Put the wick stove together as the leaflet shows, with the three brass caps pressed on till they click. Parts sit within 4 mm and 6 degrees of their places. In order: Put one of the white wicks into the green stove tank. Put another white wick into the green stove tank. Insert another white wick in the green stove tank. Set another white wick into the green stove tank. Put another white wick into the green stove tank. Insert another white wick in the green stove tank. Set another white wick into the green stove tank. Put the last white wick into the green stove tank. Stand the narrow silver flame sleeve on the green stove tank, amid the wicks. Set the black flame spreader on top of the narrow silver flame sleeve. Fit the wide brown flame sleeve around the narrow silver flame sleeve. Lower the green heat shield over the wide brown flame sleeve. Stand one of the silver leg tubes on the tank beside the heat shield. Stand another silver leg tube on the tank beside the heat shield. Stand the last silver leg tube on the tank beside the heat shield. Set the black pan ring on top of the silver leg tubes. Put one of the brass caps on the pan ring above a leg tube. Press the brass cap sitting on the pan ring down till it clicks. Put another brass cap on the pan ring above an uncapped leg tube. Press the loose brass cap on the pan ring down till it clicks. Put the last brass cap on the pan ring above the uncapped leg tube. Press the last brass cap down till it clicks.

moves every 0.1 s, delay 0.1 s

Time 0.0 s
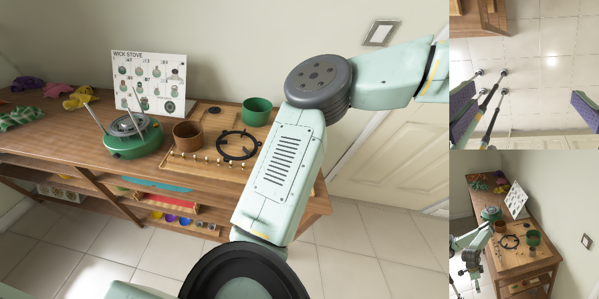C546 R610561269500600500597500475120e540531317 E515546

hold
R500497500
R500492500e500492500
R500487500e500486500
R500487500e500486501
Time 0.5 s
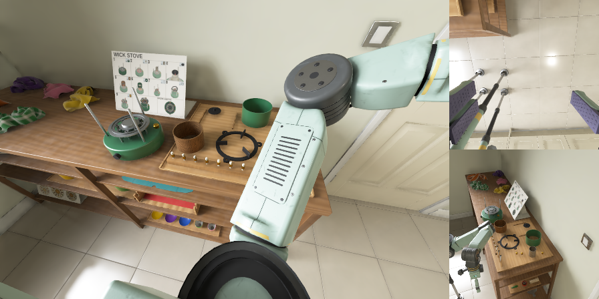C546 R610561269500600500597500475120e540532317 E515546

R500494500
hold
hold
hold
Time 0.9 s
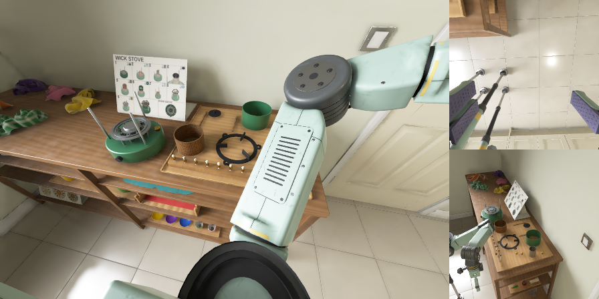C546 R610561269500600500597500475120e540531317 E515546

hold
B502499506
B506498516
B510497529
B514496540
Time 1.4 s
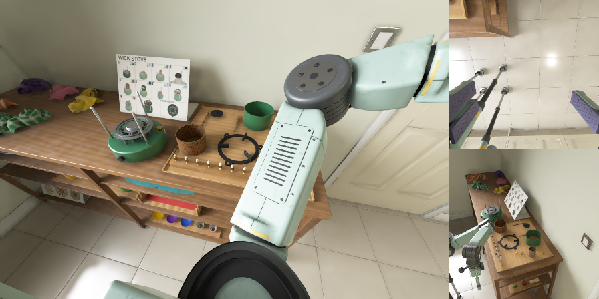C546 R610561269500600500597500475120e540531318 E515546

B517496550
B520495559
B522494565
B524494571
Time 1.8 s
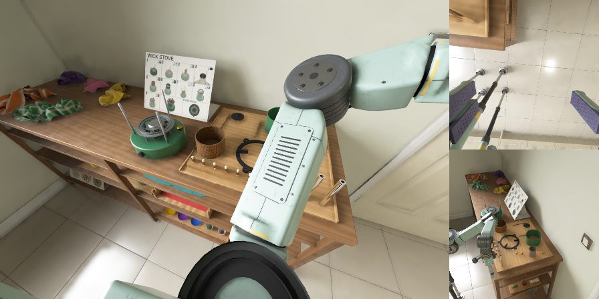C546 R610561269500600500597500475120e537531320 E515546

B525494573
B525494573
B524494570
B523494566
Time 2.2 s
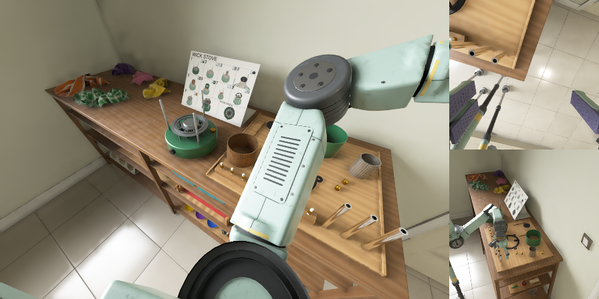C546 R610561269500600500597500475120e539531317 E515546

B521494561
B517495551
B514496541
B511497531
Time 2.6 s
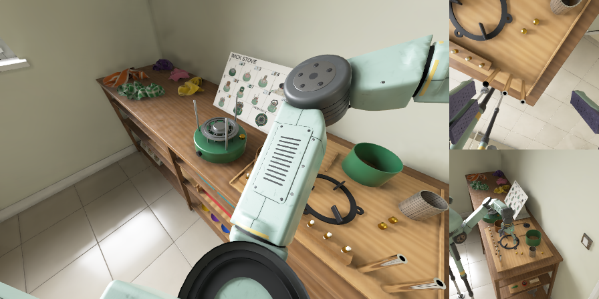C546 R610561269500600500597500475120e538531319 E515546

B506498519
hold
hold
hold
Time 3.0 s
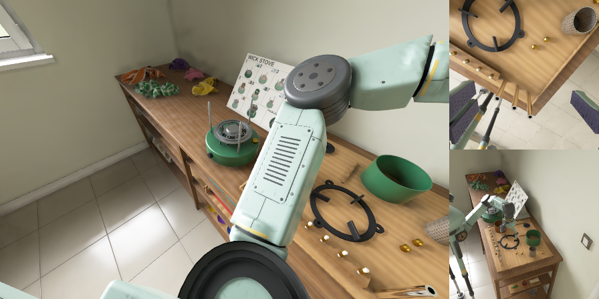C546 R610561269500600500597500475120e540531318 E515546

hold
hold
hold
E497500
E479500
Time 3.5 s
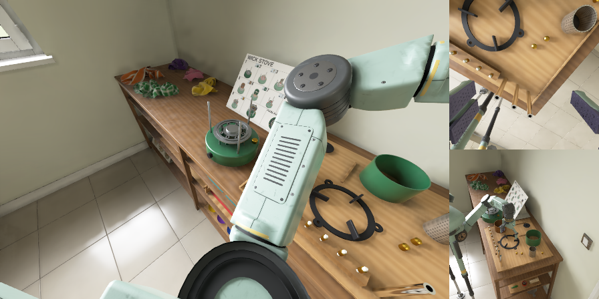C546 R609561270500600500597500475120e539531318 E515546

E449500
E415501
E390501
E380501
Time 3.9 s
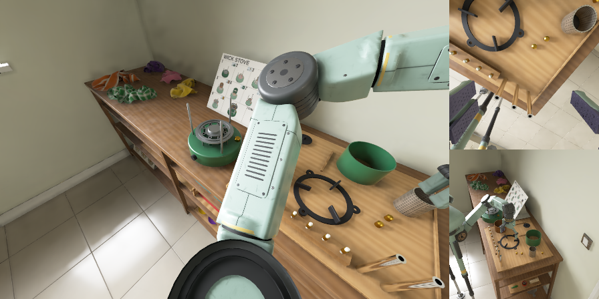C546 R597561294500600500600500498120e518531324 E501546

E387501
E412501
E447501
hold
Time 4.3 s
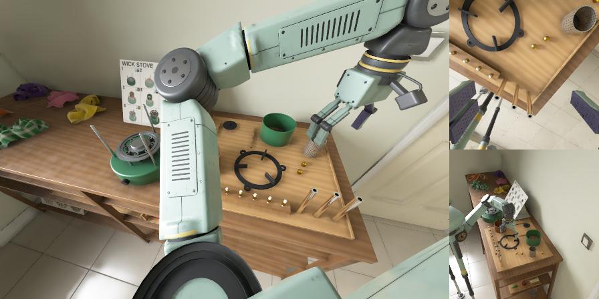C546 R557561332500600500589500545120e473531322 E474546

hold
hold
hold
hold
hold
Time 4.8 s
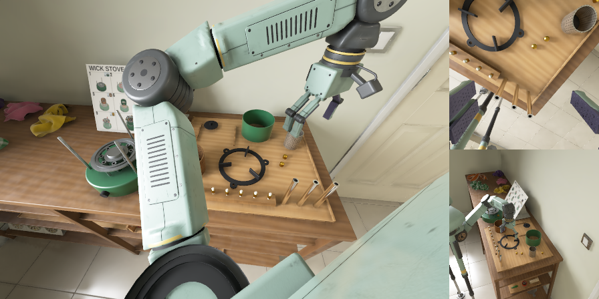C546 R554561334500600500588500547120e470531321 E472546

R489499498500495500460
R476499496500491500460
R460504494500488500460
R448511492500487500460
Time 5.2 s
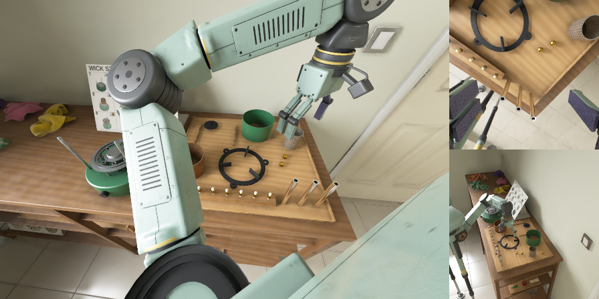C546 R544562332500600500582500558108e460531318 E472546

R443515491500485500460
R442516490499483500460
R441517490499482501460
R441517491499483501460
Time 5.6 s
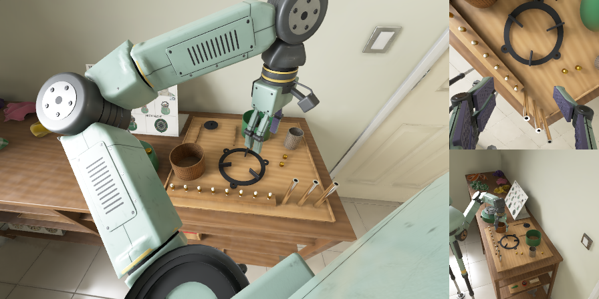C546 R519568328501600501565499576073e436537306 E472546

R441517491499483501460
R441516490499483501460e456515453
R441516490500483500468e461506441
R442516490500483500500e466505437
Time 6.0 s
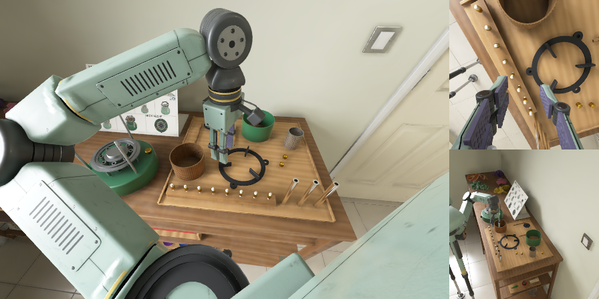C546 R493576323501600501544499590036e416544284 E472546

R440517490499482501500e473502433
R442516491499483501500e480506439
R444515491500485501500e487504440
R447515491500487501500e492504445
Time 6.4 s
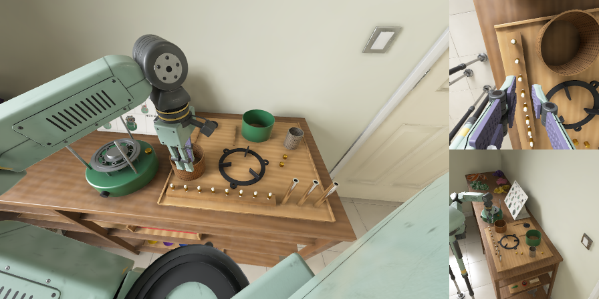C546 R464584318500600500517500599022e407546256 E472546

R460511493500489501500e496505462
R473509496500490500500e498506478
R487510499500494500500
R497510500500498501500
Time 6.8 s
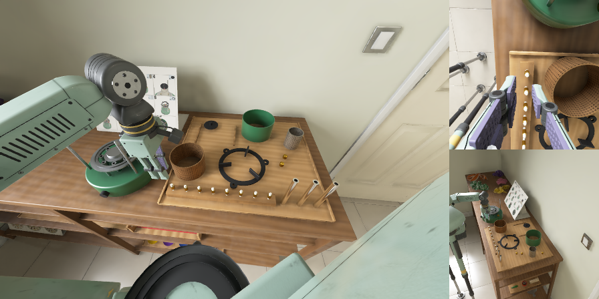C546 R454588317501600500505500600022e405549244 E472546

R500506500
hold
hold
R502500501500505500500
